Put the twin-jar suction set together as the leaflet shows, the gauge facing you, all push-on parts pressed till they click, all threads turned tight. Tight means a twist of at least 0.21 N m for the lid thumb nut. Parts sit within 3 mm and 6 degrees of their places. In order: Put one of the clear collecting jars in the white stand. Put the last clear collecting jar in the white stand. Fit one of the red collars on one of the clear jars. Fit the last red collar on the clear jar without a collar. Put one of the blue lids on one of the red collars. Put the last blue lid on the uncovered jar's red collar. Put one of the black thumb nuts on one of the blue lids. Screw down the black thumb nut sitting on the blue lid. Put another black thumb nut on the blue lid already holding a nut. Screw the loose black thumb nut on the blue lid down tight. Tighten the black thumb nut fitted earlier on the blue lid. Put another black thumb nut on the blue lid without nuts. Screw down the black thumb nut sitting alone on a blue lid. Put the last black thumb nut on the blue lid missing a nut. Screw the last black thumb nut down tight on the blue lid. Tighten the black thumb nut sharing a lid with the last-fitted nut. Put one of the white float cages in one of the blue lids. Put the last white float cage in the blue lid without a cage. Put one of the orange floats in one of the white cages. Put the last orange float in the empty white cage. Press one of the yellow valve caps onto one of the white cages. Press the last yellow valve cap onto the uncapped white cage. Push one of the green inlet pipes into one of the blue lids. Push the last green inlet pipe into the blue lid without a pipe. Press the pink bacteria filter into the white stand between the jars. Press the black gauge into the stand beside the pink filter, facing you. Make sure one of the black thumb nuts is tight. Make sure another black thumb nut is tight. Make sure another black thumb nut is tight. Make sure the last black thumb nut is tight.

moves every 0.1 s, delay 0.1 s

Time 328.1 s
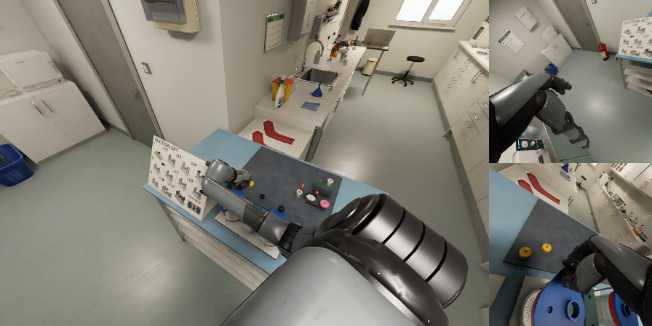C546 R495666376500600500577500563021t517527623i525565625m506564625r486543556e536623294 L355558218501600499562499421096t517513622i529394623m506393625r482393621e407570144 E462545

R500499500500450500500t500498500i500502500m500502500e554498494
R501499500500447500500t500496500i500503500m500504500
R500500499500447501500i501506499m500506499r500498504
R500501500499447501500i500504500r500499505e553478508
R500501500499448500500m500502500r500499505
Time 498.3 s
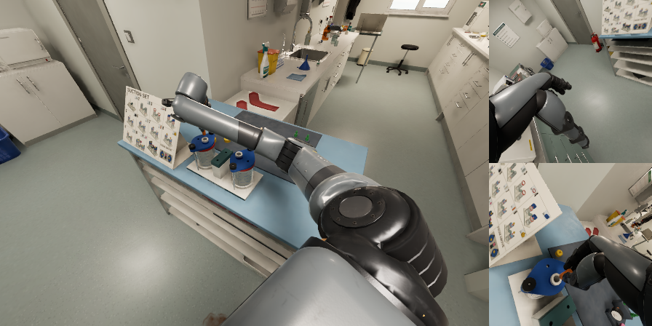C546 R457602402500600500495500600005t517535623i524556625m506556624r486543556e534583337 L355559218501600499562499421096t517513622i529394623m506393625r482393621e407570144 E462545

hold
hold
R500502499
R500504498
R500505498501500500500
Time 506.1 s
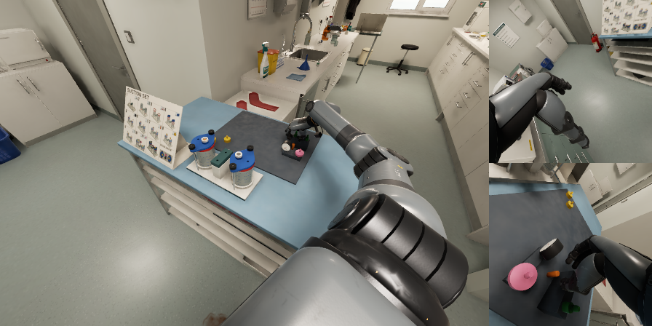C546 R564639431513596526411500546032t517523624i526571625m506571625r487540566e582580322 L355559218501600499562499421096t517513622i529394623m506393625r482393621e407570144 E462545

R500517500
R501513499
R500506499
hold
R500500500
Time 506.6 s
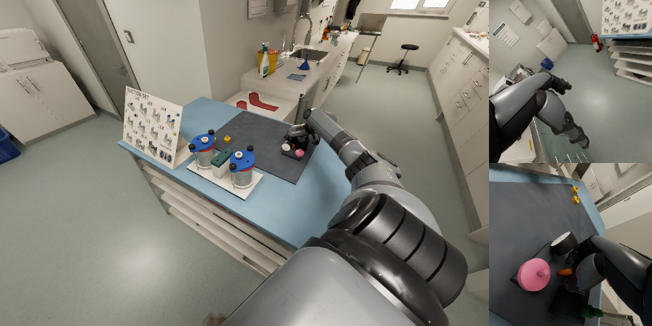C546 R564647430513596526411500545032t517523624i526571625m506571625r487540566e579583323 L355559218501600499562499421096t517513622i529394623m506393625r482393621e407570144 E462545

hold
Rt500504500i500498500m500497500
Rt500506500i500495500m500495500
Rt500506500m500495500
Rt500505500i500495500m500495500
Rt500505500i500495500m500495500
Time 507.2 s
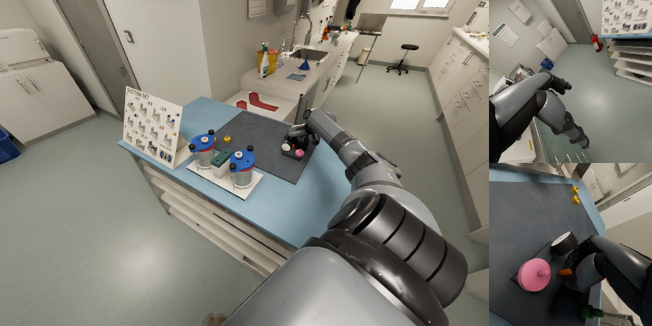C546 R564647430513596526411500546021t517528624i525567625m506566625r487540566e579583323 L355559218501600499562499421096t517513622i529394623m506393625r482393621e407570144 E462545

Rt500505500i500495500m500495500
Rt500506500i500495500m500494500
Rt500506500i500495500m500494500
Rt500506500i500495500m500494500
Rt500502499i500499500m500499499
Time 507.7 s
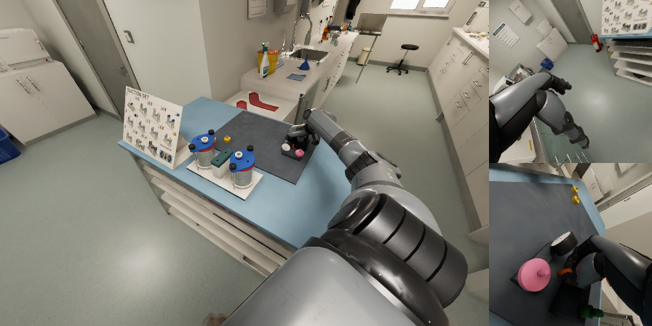C546 R564647430513596526411500546008t517535624i525560625m506558625r487540566e579583323 L355559218501600499562499421096t517513622i529394623m506393625r482393621e407570144 E462545

Rt500506497i500498499m500498498
Rt501510496i500497498m500496497r500500498
Rt501512496i500495498m500495498r500500497
hold
R500497500m500495498r500500497
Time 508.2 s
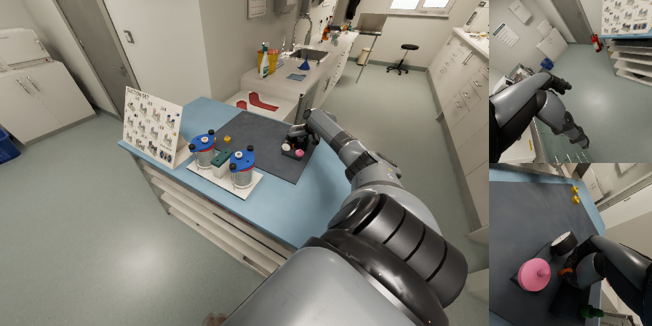C546 R564647430513596526411500546006t517536623i525559624m506558624r487540564e579583323 L355559218501600499562499421096t517513622i529394623m506393625r482393621e407570144 E462545

R499485500500499500500r500500497
R498471498500498500500
R493460494500497500500r500500497
R487455489500496500500e521481492
R482454486500495500500e520478492
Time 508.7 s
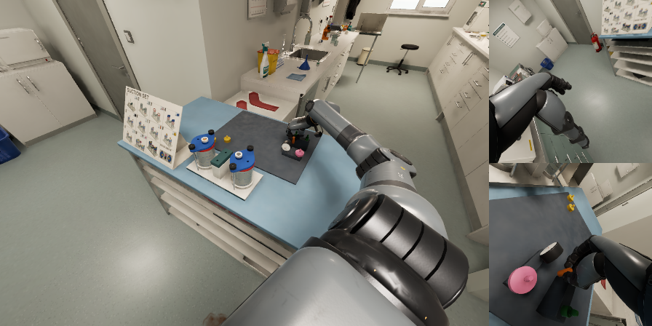C546 R562633429513595527409500542006t517537623i525560624m506558624r487540560e584580321 L355559218501600499562499421096t517513622i529394623m506393625r482393621e407570144 E462545

R479455484499494500500r500501498
R477456483499494501500
R476458481499494501500
R474459480500494500500r500501499
R473459479500495500500
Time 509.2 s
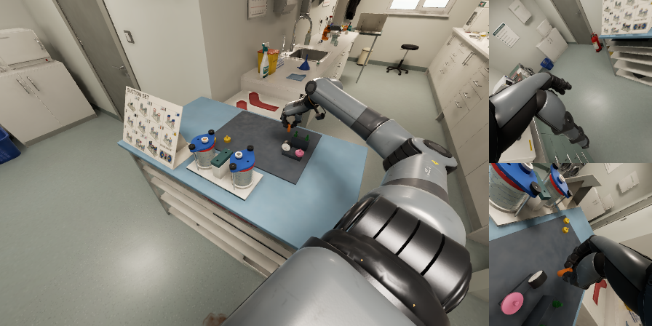C546 R550610419510596528405500532006t517537623i525560624m506558624r487541558e593569317 L355559218501600499562499421096t517513622i529394623m506393625r482393621e407570144 E462545

R472461479499495501500
R471462478499494501500
R471464477499494500500e503484499
R470465477500495500500
R468466476500495500500
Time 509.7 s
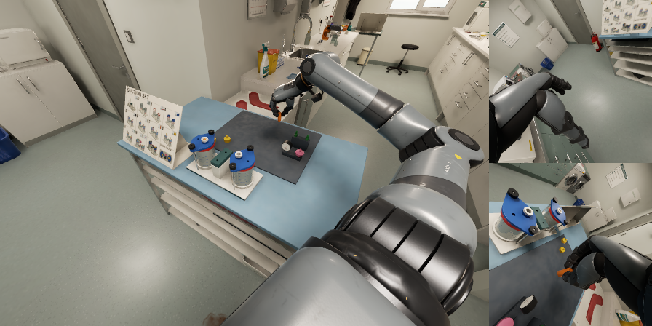C546 R534588407507596529403501523006t517537623i525560624m506558624r487542557e596560315 L355558218501600499562499421096t517513622i529394623m506393625r482393621e407570144 E462545

R467467475499494501500
R465471474499494501500
R464475473500494500500
R462481471500494500500e496483504
R461489469499495501500
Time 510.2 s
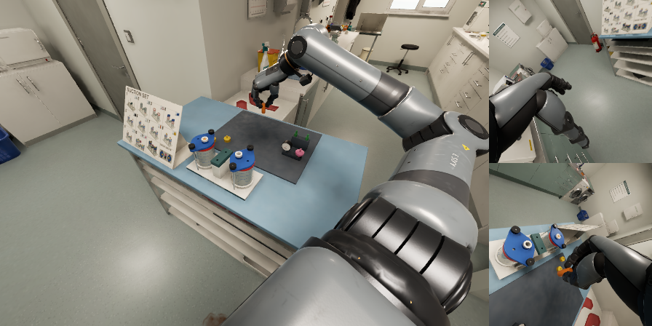C546 R515573393504595530401500512006t517537623i525560624m506558624r487542557e594554316 L355558218501600499562499421096t517513622i529394623m506393625r482393621e407570144 E462545

R462503470499495501500
R465518473500494500500
R472533480500494500500
R481543486500494501500e499506501
R489547492500495501500e502511499
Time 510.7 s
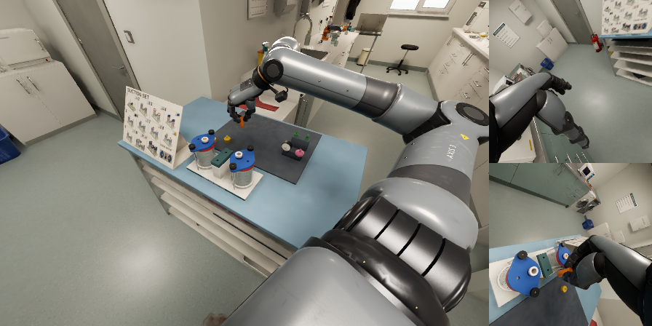C546 R497581379502596529400501502006t517537623i525560624m506558624r487542557e593549318 L355559218501600499562499421096t517513622i529394623m506393625r482393621e407570145 E462545

R494547495500495501500e501513500
R497538498500496501500
R500529499500497500500
R500516500
hold
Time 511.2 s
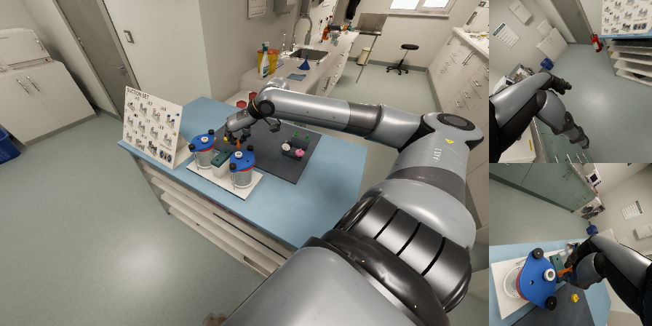C546 R494601377499596529400500495006t517537623i525560624m506558624r487542557e593555318 L355559218501600499562499421096t517513622i529394623m506393625r482393621e407570144 E462545

hold
hold
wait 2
Re499518500
Re497534500
R500500500e495539499
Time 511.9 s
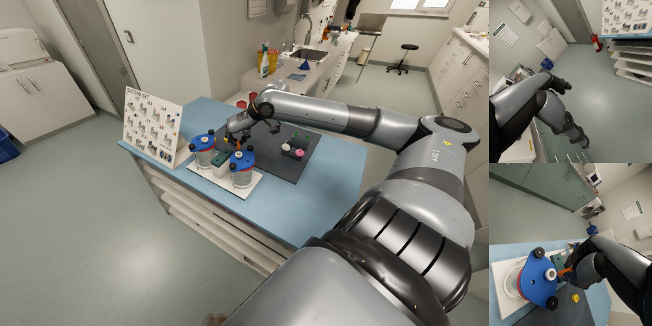C546 R494602377499596529400500495006t517537623i525560624m506558624r487542557e593558318 L355559218501600499562499421096t517513622i529394623m506393625r482393621e407570144 E462545

Re491540499
Re488541498
Re485540498
Re483537497
Re480536497
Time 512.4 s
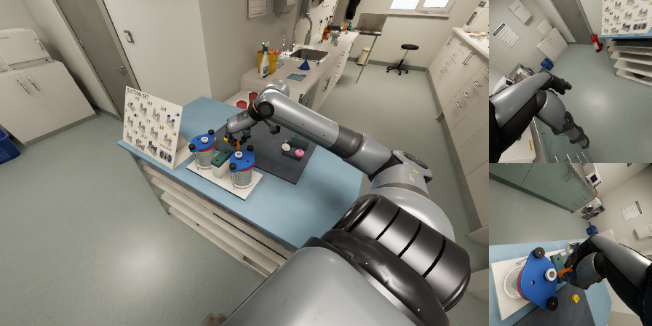C546 R494602377498596529400500495006t517537623i525560624m506558624r487542557e588580317 L355559218501600499562499421096t517513622i529394623m506393625r482393621e407570144 E462545

Re478533496
R499501499e483523497
hold
hold
hold
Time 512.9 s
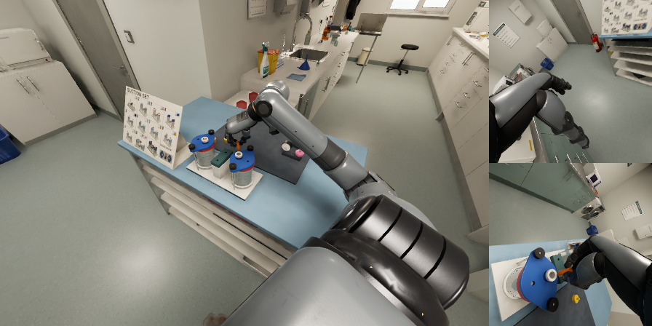C546 R494602377499596529400500495006t517537623i525560624m506558624r487542557e579594316 L355559218501600499562499421096t517513622i529394623m506393625r482393621e407570144 E462545

R501500500500500501500
R502502501499500503500
R502505501499500503500
R502506500499500503500
R502505500499500503500t501509497i500494498r500501499
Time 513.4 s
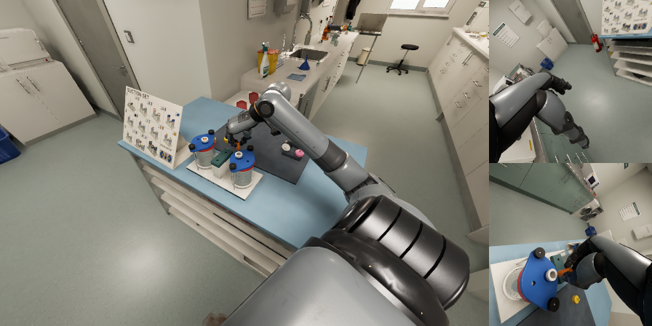C546 R495603377496596528400497495006t517537623i525560624m506558624r487542557e579595314 L355559218501600499562499421096t517513622i529394623m506393625r482393621e407570144 E462545

R501505500
R501505500500500501500
R500505500
R500505500
R500505500
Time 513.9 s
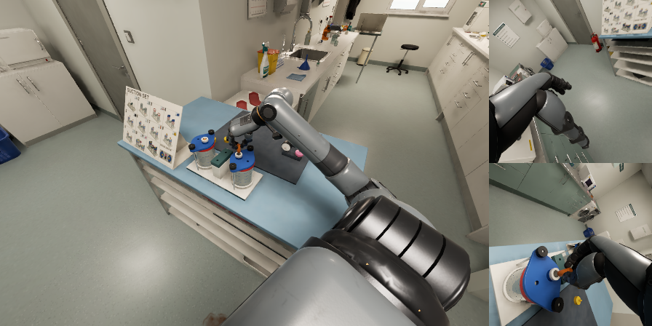C546 R495606377493596528400494495006t517536623i525559624m506558624r486543556e580597312 L355559218501600499562499421096t517513622i529394623m506393625r482393621e407570144 E462545

R500505500
R500505500
R500505500
R500505500
R500505499
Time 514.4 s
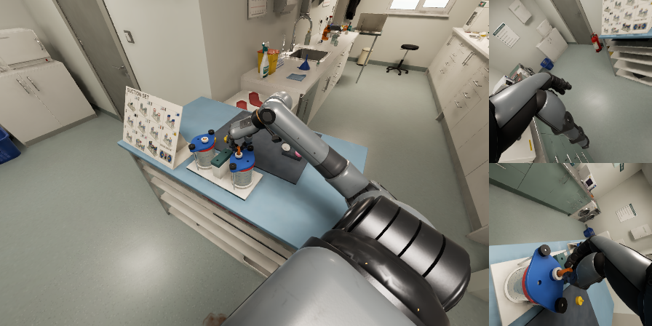C546 R495609377493596528400494495006t517536623i525559624m506558624r486543556e580598311 L355559218501600499562499421096t517513622i529394623m506393625r482393621e407570144 E462545

R500506499
R500506500
R500505500
R500505500
R500505500
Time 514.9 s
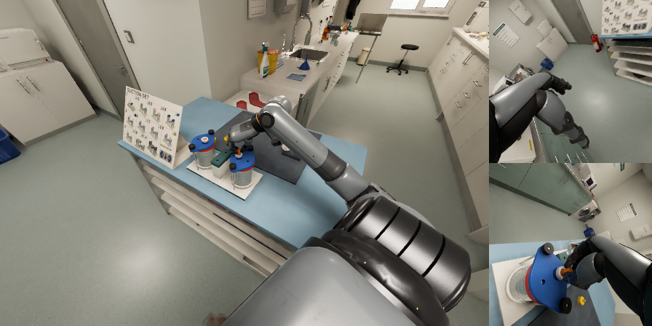C546 R495612377493596528400494495006t517536623i525559624m506558624r486543556e580599310 L355559218501600499562499421096t517513622i529394623m506393625r482393621e407570144 E462545

R500505500
R501505500
R501504500
R500500500
hold
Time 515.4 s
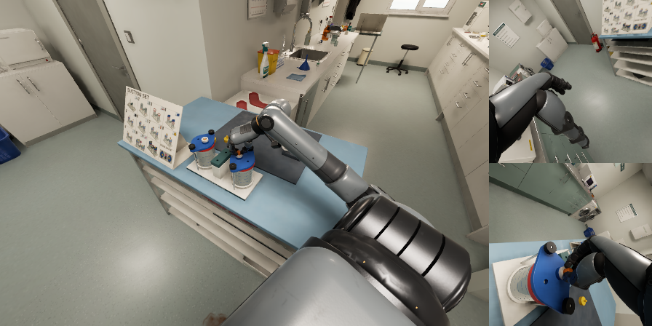C546 R495614377492596528400494495006t517536623i525560624m506557624r486543556e580600309 L355559218501600499562499421096t517513622i529394623m506393625r482393621e407570145 E462545

hold
hold
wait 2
Rt501509498
Rt500504499i500498499m500498499
Rt500499500i500501500m500501500
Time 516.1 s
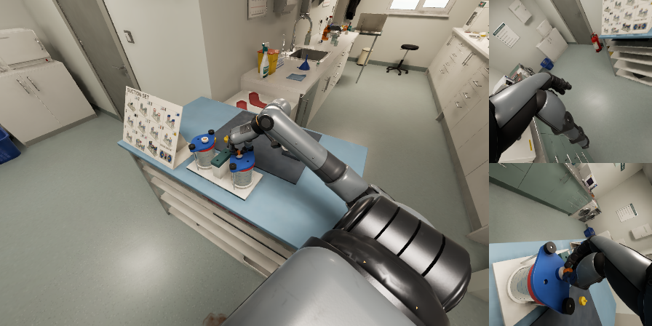C546 R495613377493596528400494495006t517536623i525559624m506557624r486543556e580600309 L355559218501600499562499421096t517513622i529394623m506393625r482393621e407570144 E462545

hold
Rt500498500i500502500m500502500
Rt500498500i500503500m500502500
Rt500496500i500504500m500504500
Rt500490500i501510500m500510500r500498504
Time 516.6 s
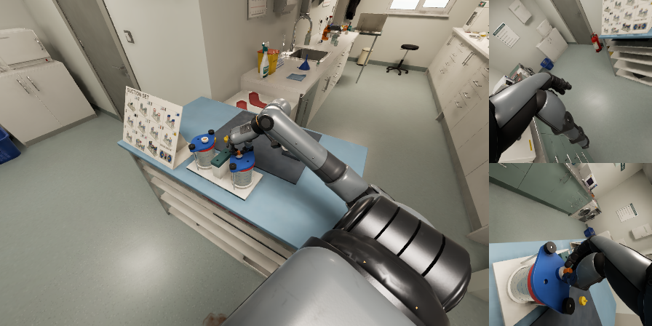C546 R495614377493596528400494495010t517534624i525562624m506560625r486543556e580600309 L355559218501600499562499421096t517513622i529394623m506393625r482393621e407570144 E462545

Rt500485500i501514500m500515500r500499505
Rt500482500i502517500m500518500r500500507
Rr500499506
Ri501506500r500499505
hold
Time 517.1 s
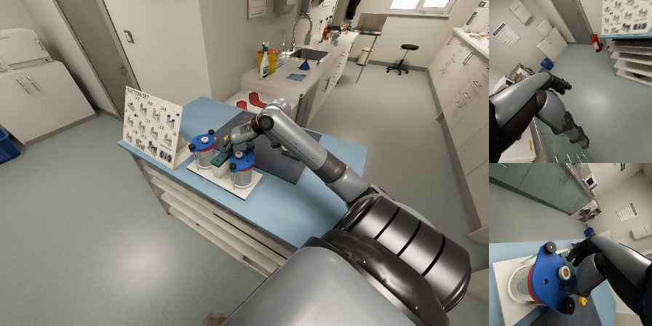C546 R495614377493596528400494495048t517515624i527580624m506579625r487542563e580600309 L355559218501600499562499421096t517513622i529394623m506393625r482393621e407570144 E462545

Rm500501500
Rr500500501
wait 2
R501499500
R501498500
R500489502499502500500
R500477506498505500500
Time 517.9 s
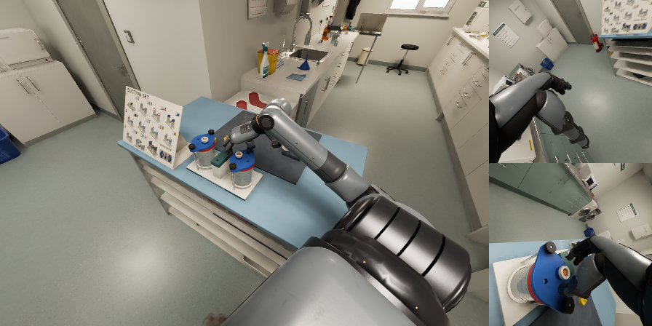C546 R495613377493596528400494495053t517512624i527582624m506582625r487541567e580600309 L355559218501600499562499421096t517513622i529394623m506393625r482393621e407570144 E462545

R501478520496508499500
R503489537494512499500
R503503547494515499500
R504515548494516500500
R504524545494516500500
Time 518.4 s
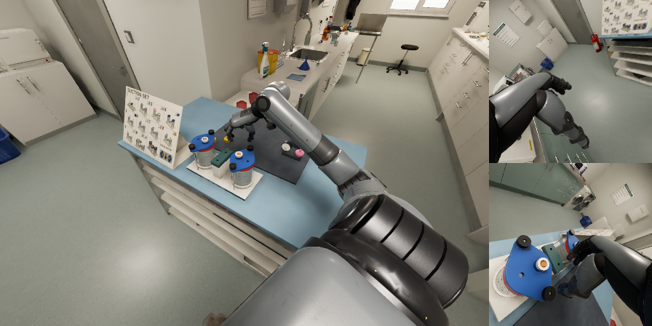C546 R496606391498598520401496514053t517512624i527582624m506582625r487541567e575594319 L355559218501600499562499421096t517513622i529394623m506393625r482393621e407570145 E462545

R504530542494516500500
R503534538494516501500
R503538535495516501500
R503542530495516501500
R502543523495515501500
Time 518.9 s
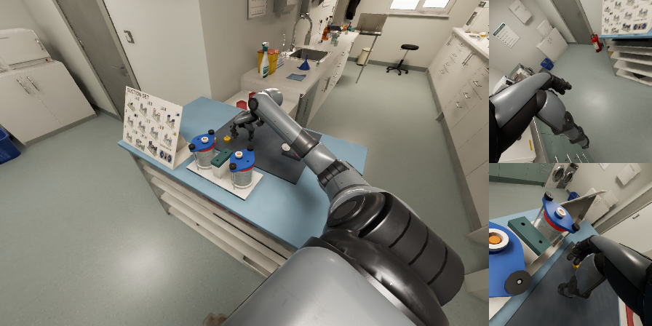C546 R498623413502600507410498543053t517512624i527582624m506582625r487541567e563593326 L355559218500600499562499421096t517513622i529394623m506393625r482393621e407570144 E462545

R501539514496512501500
R501530507498509502500
R501518502499506501500
R500507500
hold
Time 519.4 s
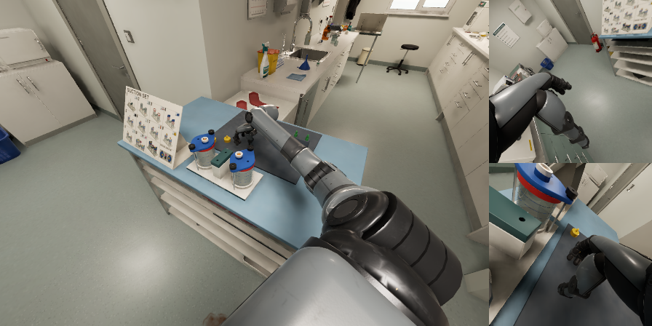C546 R499640420500600499420500560053t517512624i527582624m506582625r487541567e556596327 L355559218501600499562499421096t517513622i529394623m506393625r482393621e407570144 E462545

hold
hold
B506500500
B519500500
R499502501 B534500501
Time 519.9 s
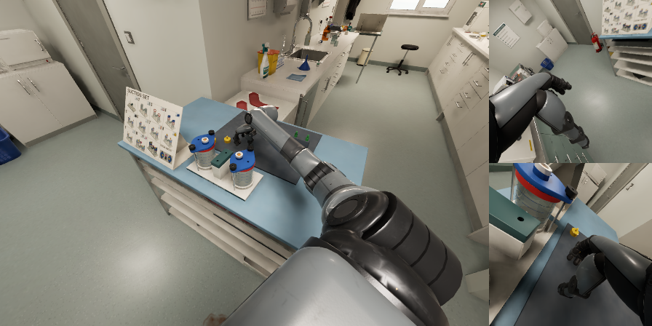C545 R498640420500600500420500560053t517512624i527582624m506582625r487541567e555597327 L355558218500600500562500421096t517513622i529394623m506393625r482393621e407570145 E462545

B546500501
B553500501
B553500501
B548500501
B538500501
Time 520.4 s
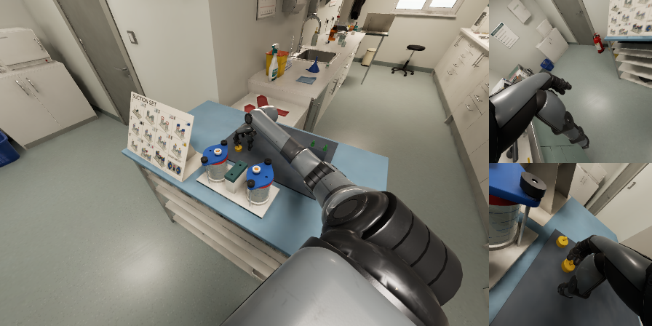C546 R499641419500600499420501560053t517512624i527582624m506582625r487541567e558596323 L356559218501600499562499421096t517513622i529394623m506393625r482393621e410570141 E462545

B523500500
hold
hold
hold
hold
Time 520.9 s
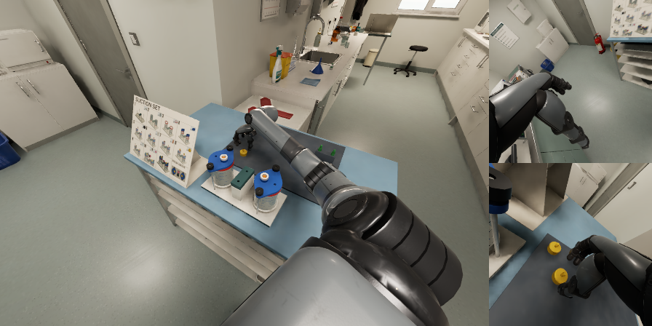C546 R499641420500600499420500560053t517512624i527582624m506582625r487541567e555597327 L355559218501600499562499421096t517513622i529394623m506393625r482393621e407570145 E462545

hold
hold
hold
hold
R500509501
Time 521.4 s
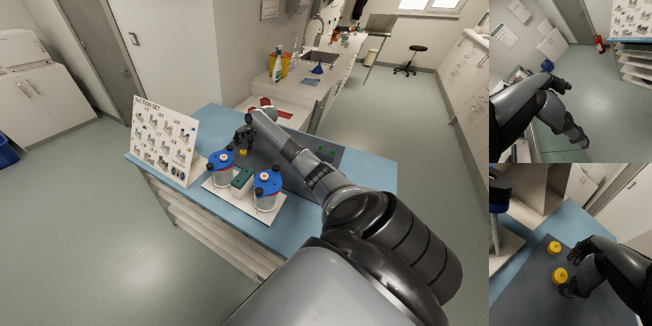C546 R499641420500600499420501560053t517512624i527582624m506582625r487541567e556596326 L355559218501600499562499421096t517513622i529394623m506393625r482393621e407570144 E462545

R498520503501500500500
R497524503
R499521502
R501517500
R501513499
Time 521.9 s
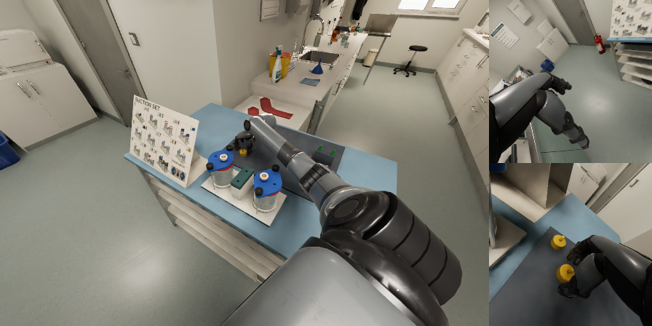C546 R498651421500600500420500560053t517512624i527582624m506582625r487541567e553598326 L355559218501600499562499421096t517513622i529394623m506393625r482393621e407570144 E462545

R500507499
hold
hold
Rt500503500i500497500m500497500
Rt500505500i499495500m500495500
hold
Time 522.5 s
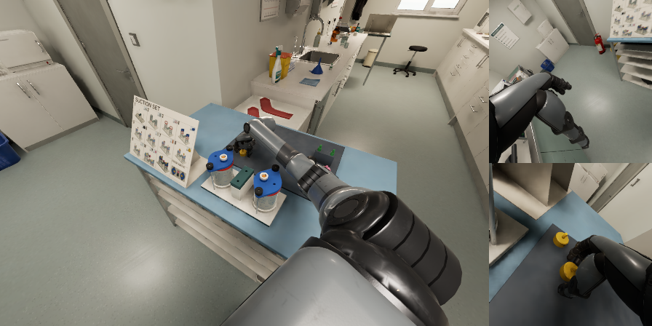C546 R498653421500600500420500560053t517512624i527581624m506581625r487541567e552599326 L355559218501600499562499421096t517513622i529394623m506393625r482393621e407570144 E462545

Ri500495500m500495500
R500500501t500505500i500496500m500495500
Ri500496500m500495500
Rt500505500i500496500m500495500
Rt500505500i500496500m500495500
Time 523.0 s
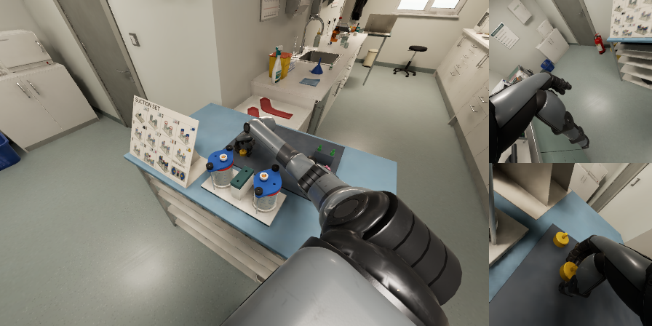C546 R498653421500600500420500560042t516515624i526574624m506573625r487541567e552598326 L355559218501600499562499421096t517513622i529394623m506393625r482393621e407570144 E462545

Rt500505500i500496500m500495500
R500501500t500505500i500496500m500495500
Rt500506500i500496500m500495500
Rt500502500i500496500m500495500
Rt501507499i500499500m500498499
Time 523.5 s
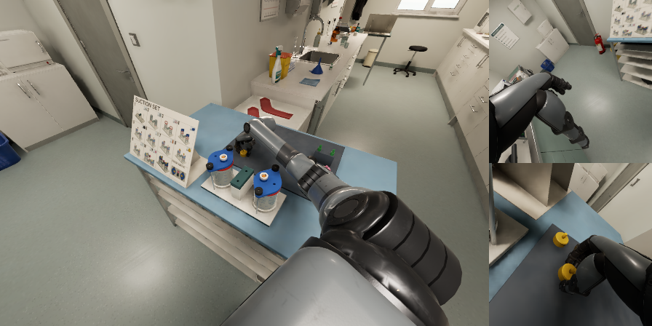C546 R498653421500600500420500560032t516519624i525568625m506566625r487541567e552599326 L355559218501600499562499421096t517513622i529394623m506393625r482393621e407570145 E462545

Rt502517496i500495498m500494497r500500498
Rt503527493i499491497m500490495r500500497
Rt503529492i499488497m500488495
Ri499487497m500487495r500500497
Rr500500497
